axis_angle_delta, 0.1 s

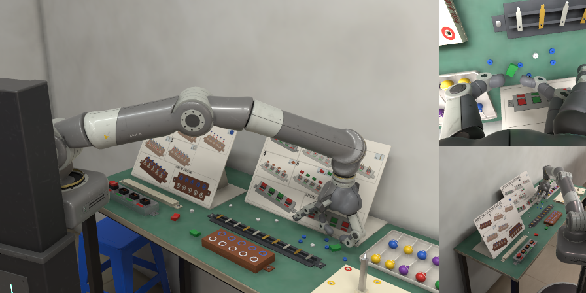R 315 -710 41, 9 5 -100, 51 86 8, 27, tips 0 -27 158, 30 124 157, 0 24 160, -30 124 158. Base. Camera -922 -872 760, 87 36 -35, 38 -93 -1

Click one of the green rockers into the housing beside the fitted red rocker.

position: 0.0 0.0 -1.2; gripper: 2.7; thumb: 0.0 0.1 0.0; index: 0.0 0.0 0.1; middle: 0.0 0.0 0.0; ring: 0.0 0.0 0.0
